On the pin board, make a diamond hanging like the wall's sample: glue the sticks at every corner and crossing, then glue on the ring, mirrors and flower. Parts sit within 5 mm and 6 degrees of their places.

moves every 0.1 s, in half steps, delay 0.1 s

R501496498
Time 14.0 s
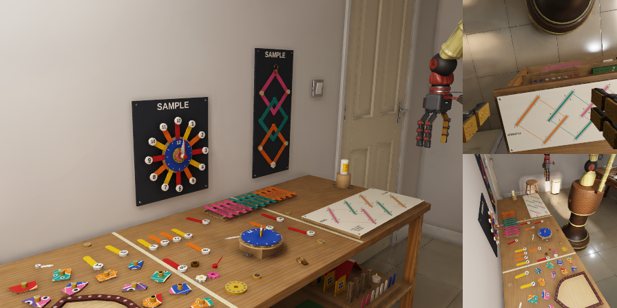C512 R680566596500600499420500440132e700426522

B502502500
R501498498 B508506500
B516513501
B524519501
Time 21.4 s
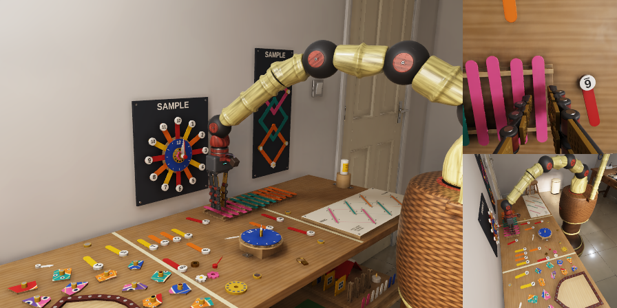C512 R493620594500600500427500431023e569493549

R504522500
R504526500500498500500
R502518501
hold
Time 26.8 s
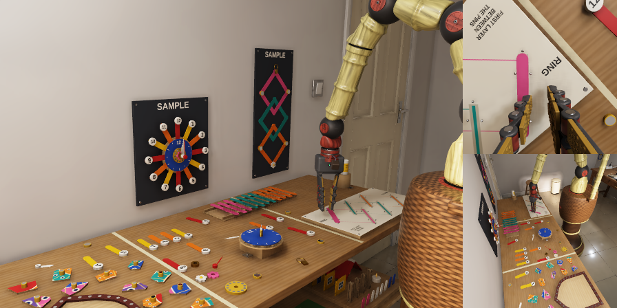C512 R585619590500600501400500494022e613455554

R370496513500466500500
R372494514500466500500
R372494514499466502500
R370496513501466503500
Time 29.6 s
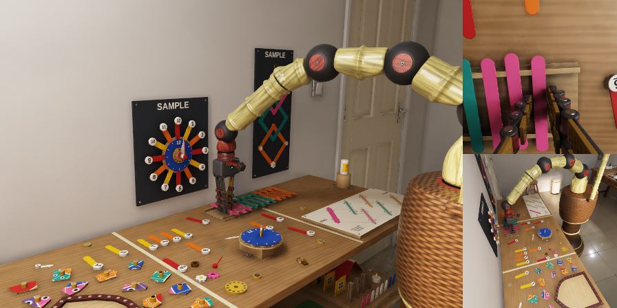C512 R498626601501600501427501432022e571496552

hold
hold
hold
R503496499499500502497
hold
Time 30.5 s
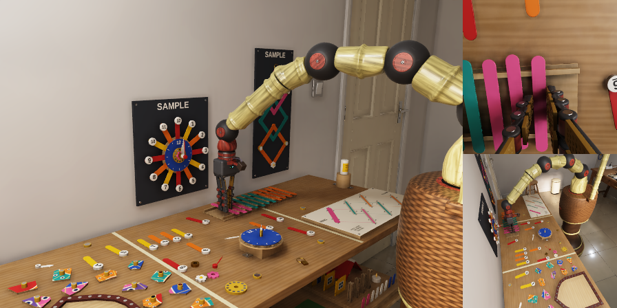C512 R499624600500600500427500432018e572495552

R590470490500516500500
R618484488500522500500
R624492489498524499500
R627498488498524499500
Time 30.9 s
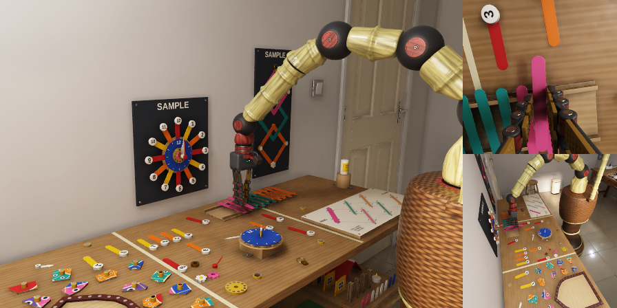C512 R520619598499600501418500443018e582477552

R624498489498524499500
R625498487499524497500
R625496487499524497500
R625496487501524498500
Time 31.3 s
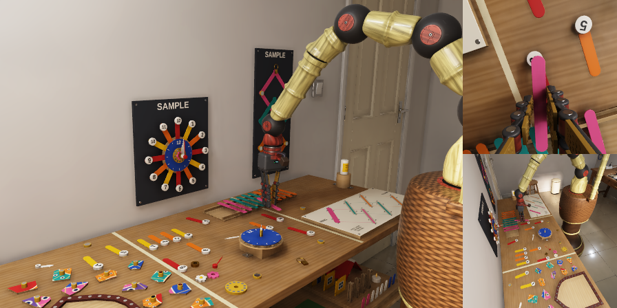C512 R542619596500600501411500455018e591468552

R625496487500524500500
R625498487498524499500
R626498490498524499500
R624498489499524497500
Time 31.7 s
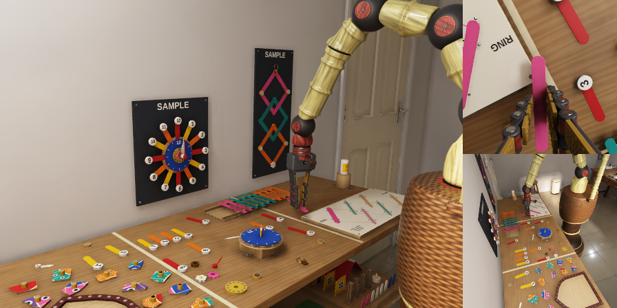C512 R567619593499600500404499471018e603460553

R624498489501524498500
R625498487501524498500
R625498487501524498500
R623498488498524499500
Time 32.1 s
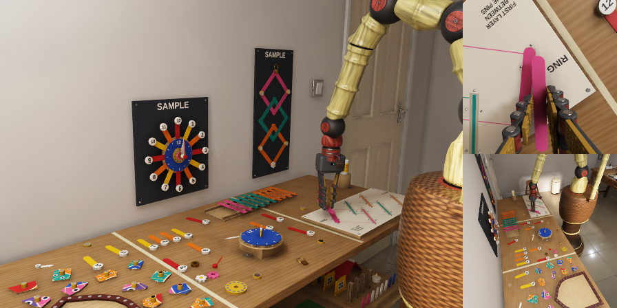C512 R592619591499600501401499488018e616454554

R620500489498522499500
R603504492501518498500
R584508493501512498500
R564512494
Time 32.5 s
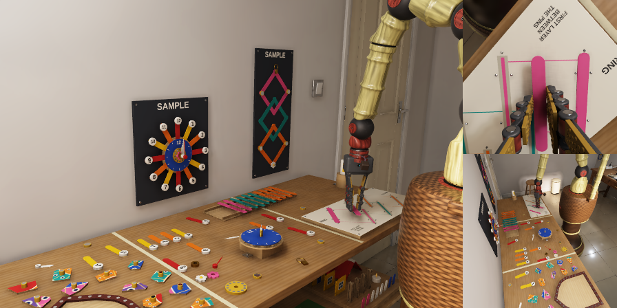C512 R614620588499600501400499502018e629451556

R550514494
R529510497
hold
hold
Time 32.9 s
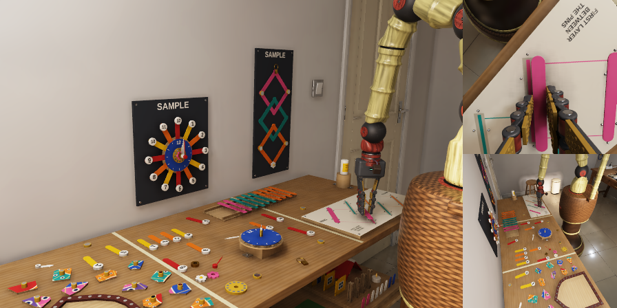C512 R623622588499600500400499504018e634453559

hold
hold
hold
hold
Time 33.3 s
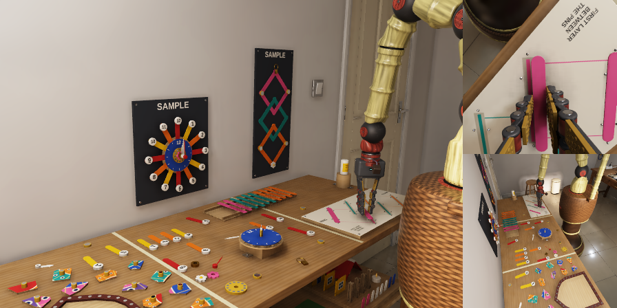C512 R622622588500600501400500503018e634453559

R500498500
hold
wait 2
R514502498
R526508497500498500500
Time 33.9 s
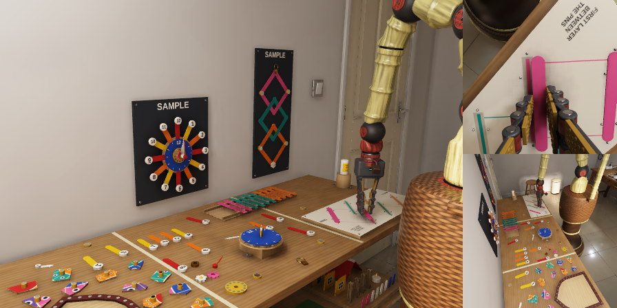C512 R622622588500600501400500503018e634453559

R524512497
R514512498500500500504
R504508500
R501502498
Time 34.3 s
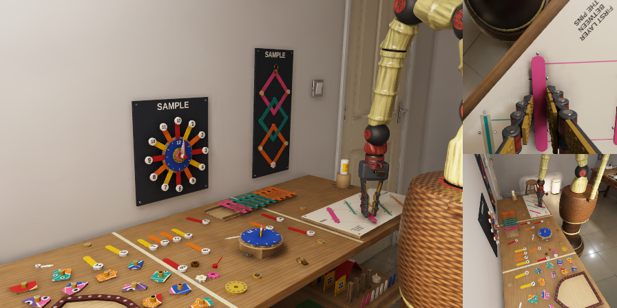C512 R626625588500600500400500503018e636455561

hold
hold
hold
hold
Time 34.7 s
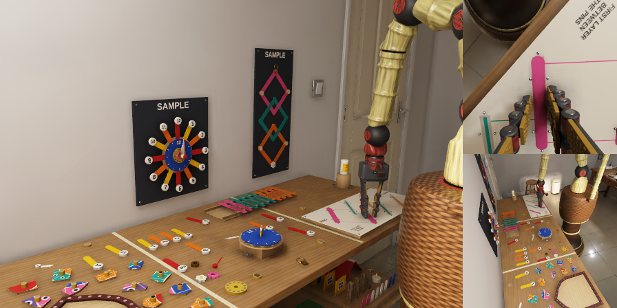C512 R626625588500600500400500503022e636455561

hold
R498480499
R489462504500498500500
R455458522502488501500
R422472539500478500500
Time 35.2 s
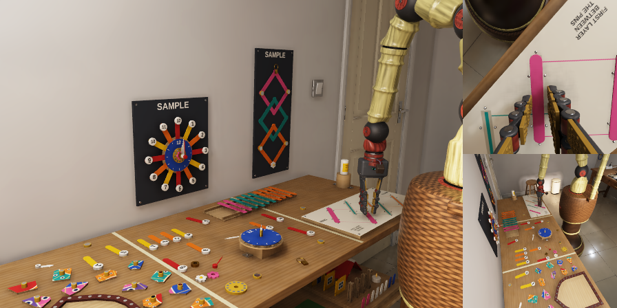C512 R625621588500600500400500502022e636452559

R397486553500472500500
R389494556500470500500
R390496554500468500500
R391496552500470500500
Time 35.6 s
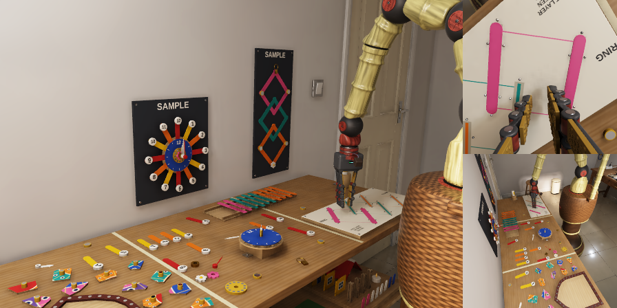C512 R604619599500600500402501482022e626454559

R392496553502470501500
R392496555501470503500
R391496557501470503500
R392496555499470502500
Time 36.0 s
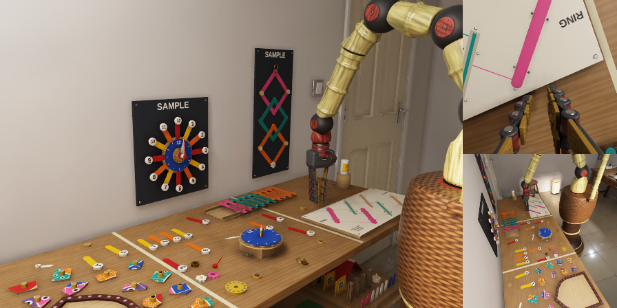C512 R582619611501600500408501462022e615460562

R392496555501470503500
R392496555501470503500
R394496554502470501500
R397496553502470501500
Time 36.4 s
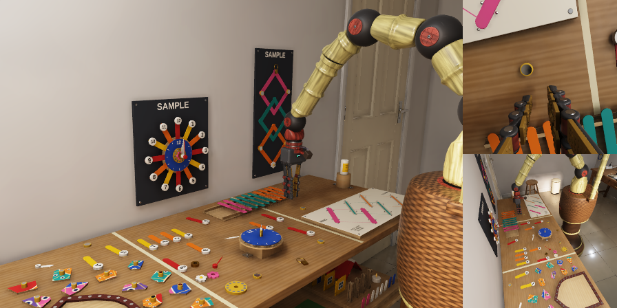C512 R556619624501600500420501441022e601472567

R409498546501476503500
R425502538501486503500
R444504530501494503500
R460506522
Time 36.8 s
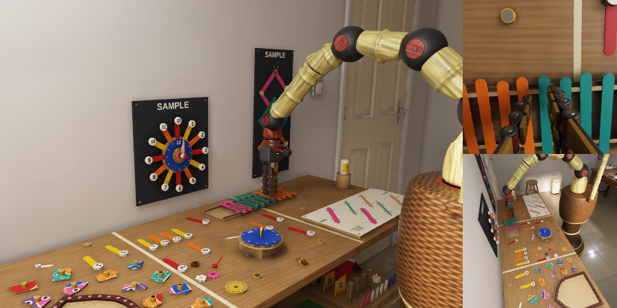C512 R540620632501600500427500431022e594483570

R478502512
hold
R502494501502500501500
hold
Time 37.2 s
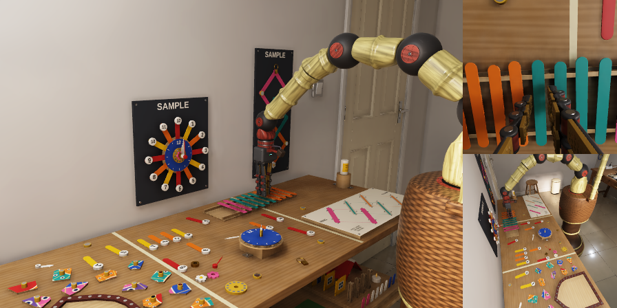C512 R536620634500600500427500431022e592486571

hold
R498510504
R495522509
R496526507
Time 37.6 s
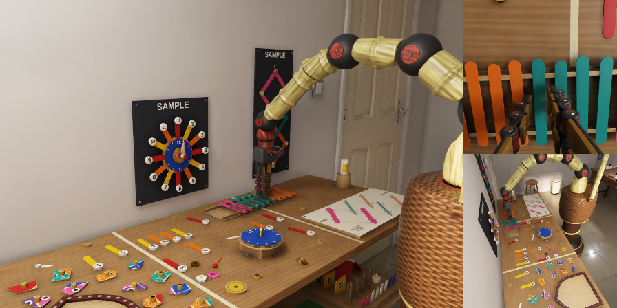C512 R536622634500600501427501431022e592487571

R500518504
hold
hold
R503494499
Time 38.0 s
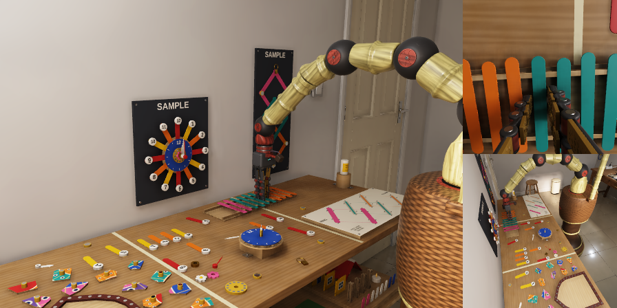C512 R535626635500600500427501431022e591491572

R503498499500500500494
hold
hold
hold
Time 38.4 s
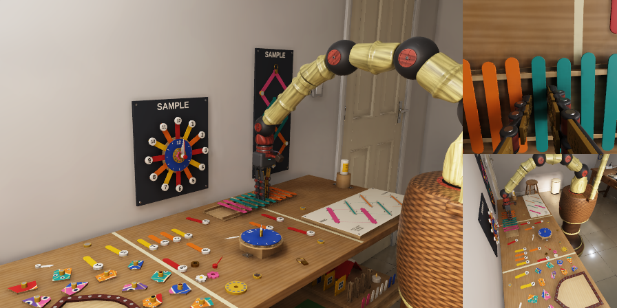C512 R535626635501600500427501431021e591491572

hold
hold
R503496499500500500497
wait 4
R504494500
hold
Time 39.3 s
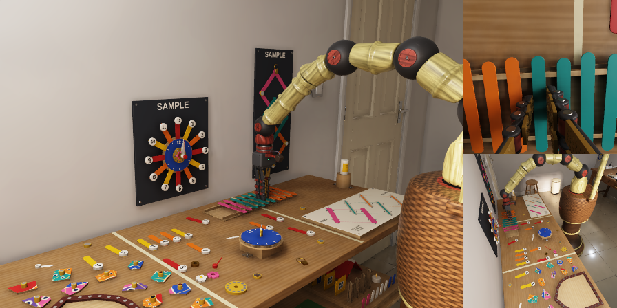C512 R535626635501600500427501431018e591491572

hold
hold
R508478497
R519458494499502502500
R556456483501516503500
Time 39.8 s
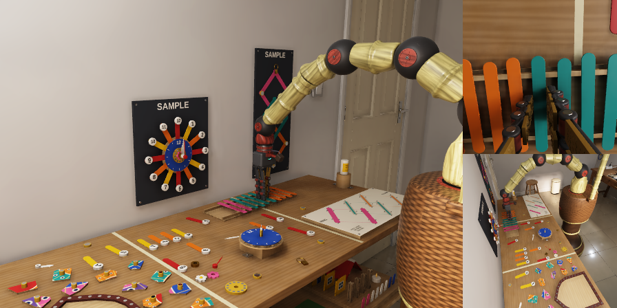C512 R536625635501600500427501431018e591490572

R597472468500532500500
R622486458498540499500
R626492459498542499500
R626498459500542500500
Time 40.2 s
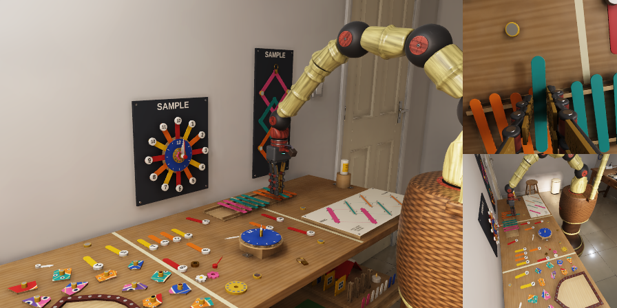C512 R552618630500600501416500445018e600476569

R626500459500542500500
R627498457498540499500
R627498457498540499500
R626498459498542499500
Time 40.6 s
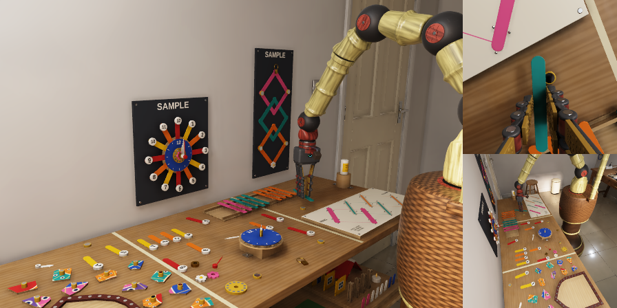C512 R577619621499600501404500472018e613465567

R624498459498540499500
R607502465498532499500
R590508469499522497500
R567514478
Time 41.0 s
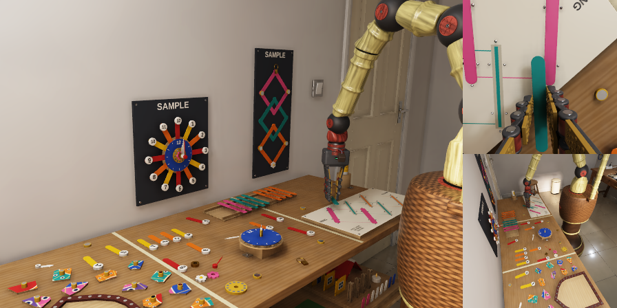C512 R602619613499600500400499499018e625458565

R551516483
R530508490
hold
R501496498500500500500
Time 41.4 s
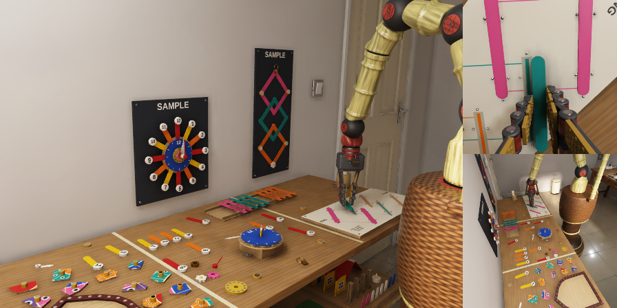C512 R612622609500600500400500503018e630458566

hold
hold
R501498498
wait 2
R499498497
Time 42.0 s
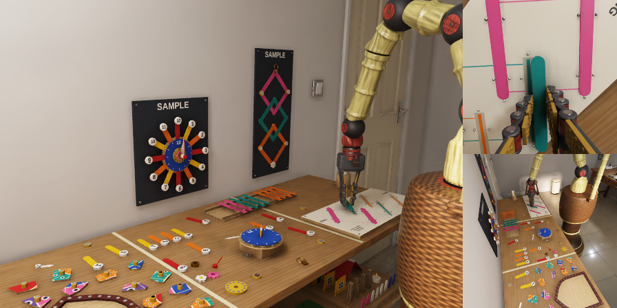C512 R612622609500600500400500503018e630458566

hold
hold
hold
R513504500
R524510501
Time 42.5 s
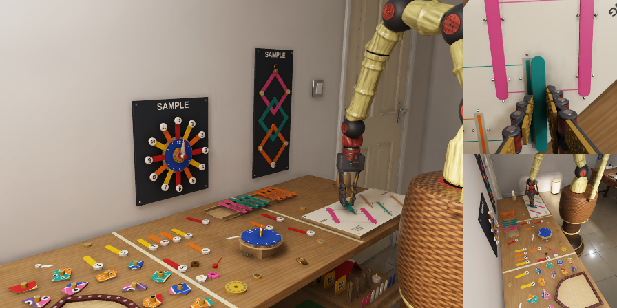C512 R612622609500600500400500503018e630459566

R525514499
R513512500500500500504
hold
hold
